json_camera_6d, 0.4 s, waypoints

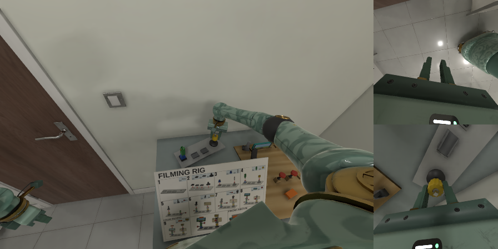R 181 79 796, 0 75 66, -96 -18 20, 35. L -584 385 511, 0 74 67, 96 18 -20, 22. Base. Camera 1526, 0 -74 -67
{"right": {"position": [0.181, 0.079, 0.796], "rotation": [-0.273, 0.636, -0.722, -0.962, -0.184, 0.202], "gripper": 0.035}, "left": {"position": [-0.584, 0.385, 0.511], "rotation": [0.271, -0.649, 0.711, 0.963, 0.180, -0.202], "gripper": 0.022}, "base": [0.000, 0.000, 0.000]}

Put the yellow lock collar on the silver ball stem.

{"right": {"position": [0.182, 0.085, 0.802], "rotation": [-0.273, 0.642, -0.716, -0.962, -0.186, 0.201], "gripper": 0.025}, "left": {"position": [-0.585, 0.385, 0.511], "rotation": [0.271, -0.649, 0.711, 0.963, 0.180, -0.202], "gripper": 0.022}, "base": [0.000, 0.000, 0.000]}
